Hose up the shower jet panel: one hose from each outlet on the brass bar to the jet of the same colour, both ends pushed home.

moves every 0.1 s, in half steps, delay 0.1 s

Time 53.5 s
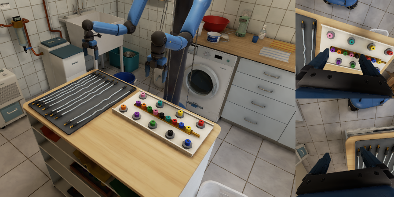C537 R408684608500600500585500448094e476638650 L521660504500600500585500448094e566626566

hold
B502500503
B507500512
B513499524
B519499535
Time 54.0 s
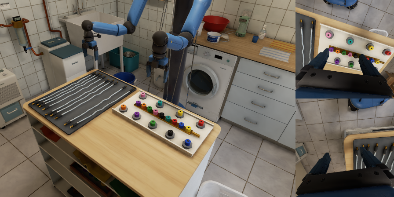C537 R409683603500600500587500450094e475638647 L524660502500600500587500450094e567626565

B524499543
L499504494 B527499550
B528499553
B529499554
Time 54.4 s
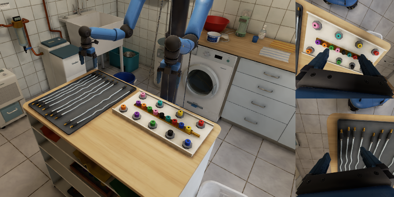C537 R411684577500600500592500461094e472638627 L538660490500600500592500461094e573626558

B527499551
B524500546
B520500538
B515499529
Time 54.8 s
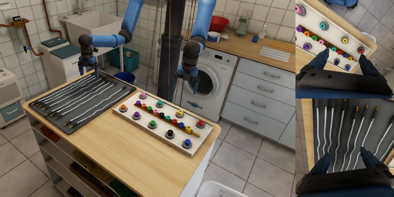C537 R421684540500600500597500477094e471638603 L561661477500600500597500477094e583626550

B509499518
hold
hold
hold
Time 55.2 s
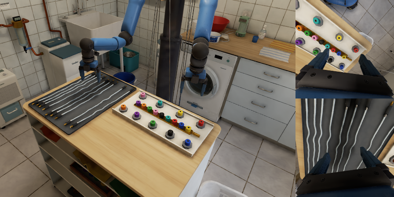C537 R424684530500600501598500482094e472638593 L567661473500600500598500482094e587626548

hold
hold
hold
R498496484499502502460 L484506496495494505460
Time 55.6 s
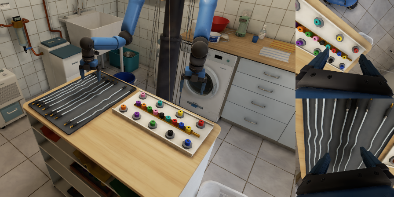C537 R424683532500600500598500482094e472638594 L567660475500600500598500482094e586626548

R494488470493504504460 L462510497491484513460
R491478451487508507460 L430514500486472524460
R488468431482512511500 L402516503481462538500
R491462416478512512460 L386510507485454547500
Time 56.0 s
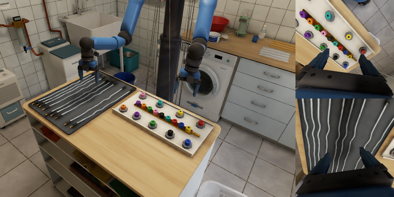C537 R423680522495600493597503477083e472637591 L555663474487599490599513497085e586628551

R492456407476512512460 L382502514493450553466
R495452402474514513460 L382490524502448557500
R498450403474514511500 L385480534511448559500
R500446403473514509500 L390470545521450559500
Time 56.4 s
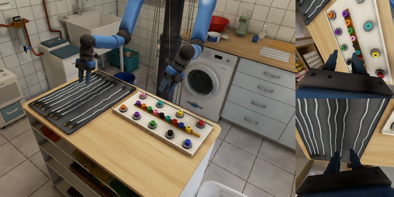C537 R421670501485596476594507466025e470633583 L529662478456587477580550533044e584634561

R500442403471514509500 L397464556533456556500
R499440401471514509500 L406462568546462544500
R497442402471514509500 L419464579557470531500
R493446403472516511500 L434466589567480510500
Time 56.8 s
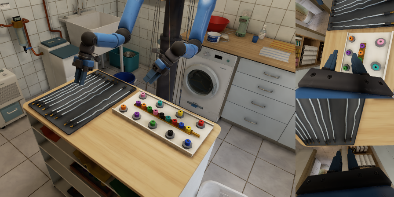C537 R421658479475588459589505455021e470627574 L507655491434573482543557570044e583637568

R490448405472516513500 L446466596574490491500
R491450416474516513500 L450464585566492493500
R492456430478516510500 L450466571554488502500
R494468454483512506500 L464474551540490504500
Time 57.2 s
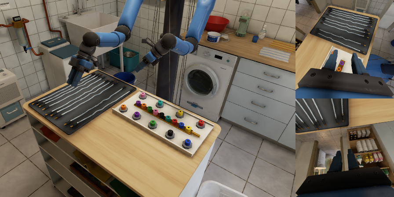C537 R419647459461576447582502443021e471620564 L495647510435575512534514593044e575633565

R497478474488508503500 L481482530524496504500
R499488490 L491490515511498501500
hold
hold
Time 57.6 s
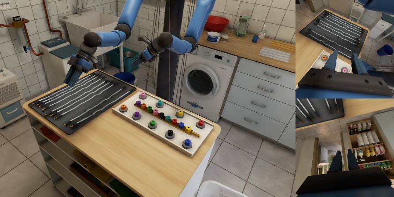C537 R419642454457571444579500439021e471616560 L491644516433571522530500595044e573632564

hold
hold
hold
R499500502
hold
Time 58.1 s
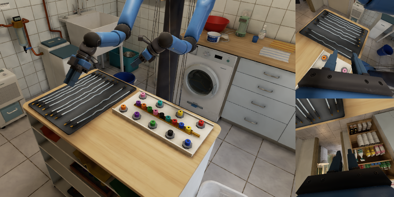C537 R418643454457571444579500439021e471616560 L491644516433571522530500595044e573632564

hold
hold
R500502500 L500502500
R500510500e502510499 L500510500e500510500
R501520502e502524499 L500520500e500524500
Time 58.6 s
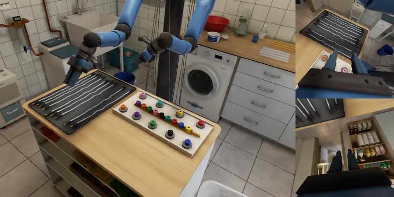C537 R418643454457571444579500439021e471617560 L491645516433571522530500595044e573632564

R501532502e502534499 L501530502e500534500
R500540500e502538499 L500540500e502540501
R500548500e502542501 L500550500e502542501
R500550500e502542501 L500550500e503542503
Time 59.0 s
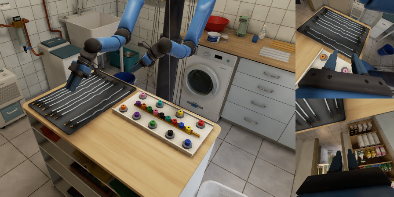C537 R418651454457571444579500439021e471623560 L491653516433571522530500595044e573639564

R500540500e502540499 L500540500e500540500
R501538502e502540499 L501538502e500540500
R501536502e502540499 L501536502e500540500
R500538500e502540499 L500538500e500540500
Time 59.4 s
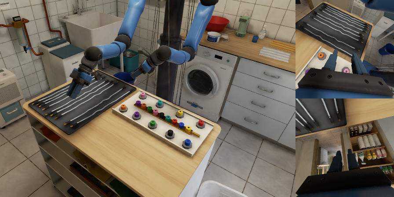C537 R418661454457571444579500439021e471633561 L491663516433571522530500595044e573648564

R500540500e502540499 L500540500e500540500
R500538500e502540499 L500538500e500540500
R500538500e502540499 L500538500e500540500
R500538500e502540499 L500540500e500540500
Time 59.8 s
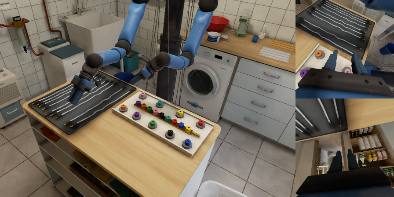C537 R418670454457571444579500439021e471642561 L491672516433571522530500595044e573657564

R501540502e502540499 L501540502e502540499
R501538502e502540499 L501538502e500540500
R500538500e502540499 L500538500e500540500
R500538500e502540499 L500538500e500540500
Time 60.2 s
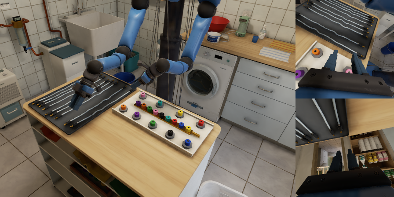C537 R418679454457571444579500439021e471651561 L491681516433571522530500595044e573666564

R500538500e502540499 L500538500e500540500
R500538500e502540499 L500538500e500540500
R500534500e502540499 L500536500e500540500
R501526502e501538498 L500526500e499538498
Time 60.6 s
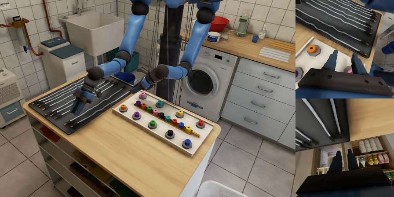C537 R418688454457571444579500439021e471660560 L490690516433571522530500595044e573675564

R501516502e501524498 L501514502e499524498
hold
hold
hold
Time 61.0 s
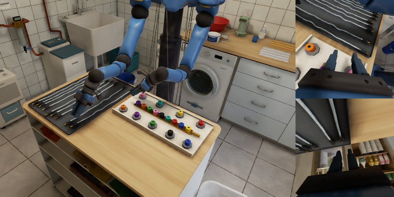C537 R418691454457571444579500439021e471665560 L490692516433571522530500595044e573681564

L502502499
hold
R500508500500502500500
R494532502501504502500
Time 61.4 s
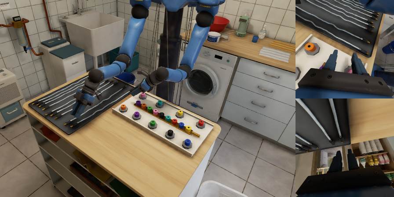C537 R418691454457571444579500439021e471665560 L491693516433571522530500595044e573680564

R492552502501504502500
R494552500
R496544499
R498530499
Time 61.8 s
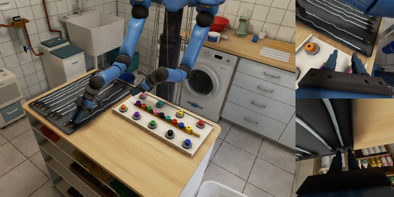C537 R417701454455571445578500437021e471665561 L491693516433571522530500595044e573680564

R500516500
hold
hold
R500500500498500501479
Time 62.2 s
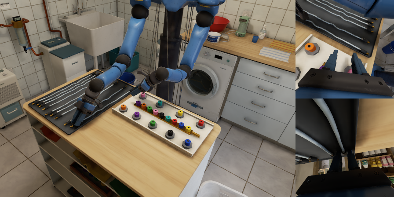C537 R417705454455571445578500437021e471665561 L491693516433571522530500595044e573680564

hold
hold
hold
hold
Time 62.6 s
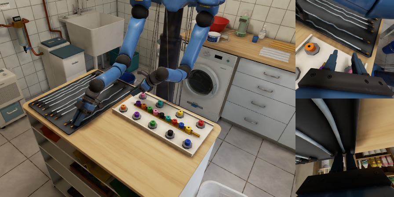C537 R417705454455570445578500437013e471666561 L491693516433571522530500595044e573680564

hold
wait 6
R502480501500502500500
R505458505497504497500
R507426511489512488500 L500500500
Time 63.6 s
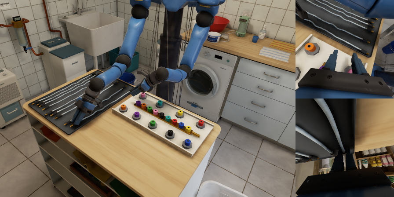C537 R417702454455570445577500436013e472666561 L491693516433571522530500595044e573680564

R509400518479520476500 L500502500
R511384526468528463500 L500502500
R512382532458536451500 L501504502
R516388537452538442500 L501506502
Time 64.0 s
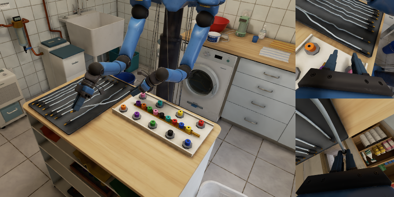C537 R419679459460568439561470427013e471668563 L491693516433571522530500595044e573680564

R519394541451538438500 L500506500
R524400543452536434500 L500506500
R527402547451532430500 L500506500501500502500
R530406550452528428500 L500506500
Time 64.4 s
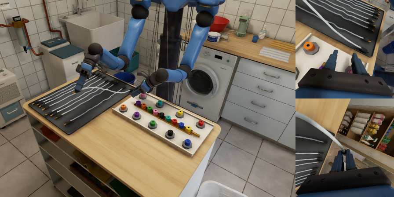C537 R424656468472559425515425436013e469671568 L491695516433571522530500595044e573681564

R533410556456526427500 L500506500
R536412561460522426500 L500506500
R541420562464518427500 L502506499
R539432556470514433500 L502506499
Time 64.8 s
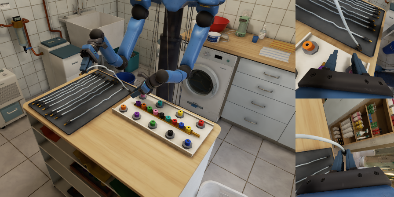C537 R430639479484546413465415461013e466674574 L491696516432570522530500595044e574681564

R533448547478508446500 L500506500
R523466533486504462500 L500504500
R513480519492502477500
R508488508495500489500
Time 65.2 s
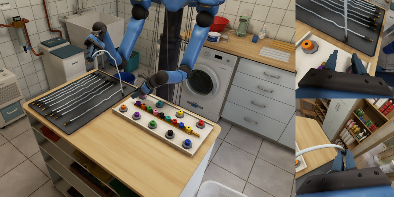C537 R438627490494535406430432479013e464676578 L491697515432570522530500595044e574681565

hold
hold
hold
hold
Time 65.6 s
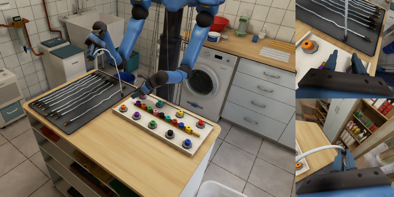C537 R438626491495533406428434480013e464676578 L491697515432570522530500595044e574681565

hold
R500500500 L501500502
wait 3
L465508507509502485500
L429514514518502473490
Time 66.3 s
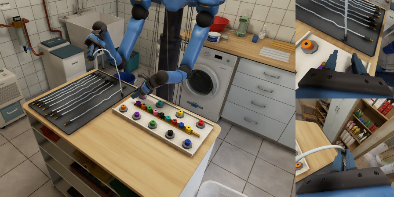C537 R438626491495533406428434480013e464676578 L491697516432570522530500595044e574681565

L426512517513502480500
L442510517504500493482
L464504513
L485500506499500502460
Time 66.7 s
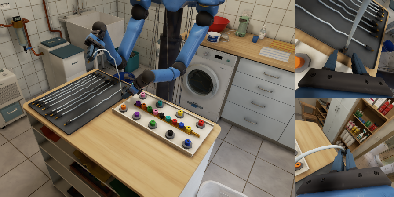C537 R438627490495533406428434480013e464676578 L476701519443577530531487594044e562673560

L497500503499500502470
hold
L498500501
hold
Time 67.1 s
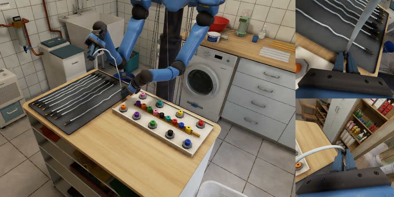C537 R439626491495533406428434480013e464676578 L474701520442576529531488594013e561673560

hold
hold
hold
R512504499501500498500 L501482498
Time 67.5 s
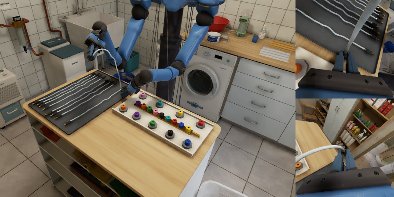C537 R438626491495533406428434480013e464676578 L474701520442576529531488594013e561673560

R526514497505500495500 L502464493500498500500
R556528492510498489500 L517442477500494500500
R583542485514494484500 L535432460500490500500
R597548477516492481500 L557446440500482500500
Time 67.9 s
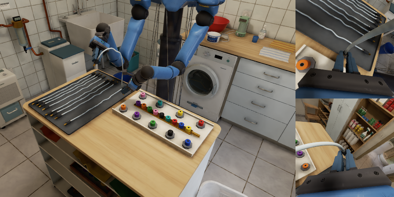C537 R447631489499538408424440476013e467677578 L476691516441576527528488595013e561672558

R598550473516492481500 L576472425500478500500
R594548474516492483500 L585494420500476500500
R591546475515490486500 L585506422498474501500
R592546474515488486500 L585508422498474501500
